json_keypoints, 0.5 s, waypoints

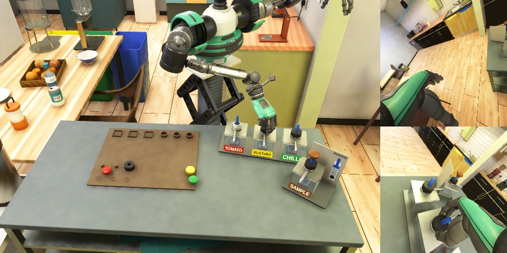R 501 -177 131, 2 4 -100, 98 -17 1, 34, tips 14 20 124, 25 69 125, 6 68 125, -10 41 58, -21 40 52. L 381 399 465, 0 0 -100, -100 0 0, 96, tips 15 12 123, 21 -106 124, 4 -106 125, -13 -107 122, -28 -104 102. Base. Camera 1084 -1080 985, -59 49 -64, 65 76 -1
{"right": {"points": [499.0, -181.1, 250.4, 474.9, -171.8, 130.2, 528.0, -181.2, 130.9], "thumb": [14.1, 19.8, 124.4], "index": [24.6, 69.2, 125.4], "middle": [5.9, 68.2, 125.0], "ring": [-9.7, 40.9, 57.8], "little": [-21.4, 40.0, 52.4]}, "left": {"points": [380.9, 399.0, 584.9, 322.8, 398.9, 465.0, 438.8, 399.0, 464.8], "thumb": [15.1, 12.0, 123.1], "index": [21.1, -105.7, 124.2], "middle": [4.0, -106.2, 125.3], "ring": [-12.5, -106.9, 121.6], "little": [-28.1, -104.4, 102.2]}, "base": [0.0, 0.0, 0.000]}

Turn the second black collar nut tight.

{"right": {"points": [498.4, -179.6, 250.9, 488.5, -161.1, 131.2, 513.6, -189.7, 130.7], "thumb": [21.4, 50.7, 115.2], "index": [22.2, 52.9, 120.5], "middle": [5.4, 52.1, 119.1], "ring": [-10.2, 42.3, 56.2], "little": [-21.5, 41.4, 51.0]}, "left": {"points": [381.1, 399.6, 584.3, 322.8, 399.5, 464.4, 438.8, 399.6, 464.2]}, "base": [-0.1, -0.2, 0.000]}
